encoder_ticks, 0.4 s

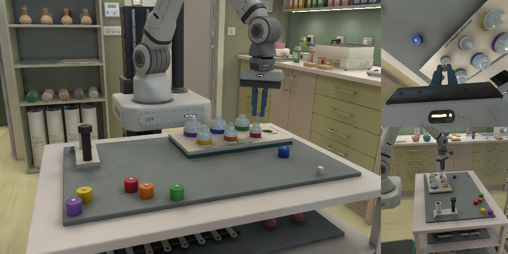R joints -24 25 111 0 44 63, 504 195 113, 0 -1 -100, -63 -78 1, 12. Torso joints 520. Base. Camera 1320 -330 351, -89 35 -29, 36 93 1
1776,2331,3314,2044,2551,2764,12,520,0,0,2048

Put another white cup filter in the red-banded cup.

1775,2329,3325,2044,2545,2765,10,520,0,0,2048
